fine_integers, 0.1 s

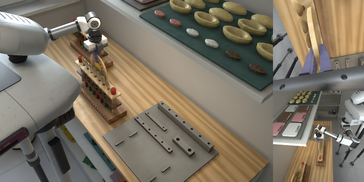R 623 185 289, -1 0 -100, 98 -21 -1, 8. Base. Camera -81 -675 1101, 55 47 -69, 65 -76 0
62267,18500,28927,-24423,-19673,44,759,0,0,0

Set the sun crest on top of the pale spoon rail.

62309,18468,28415,-24425,-19685,28,48,-15,3,0
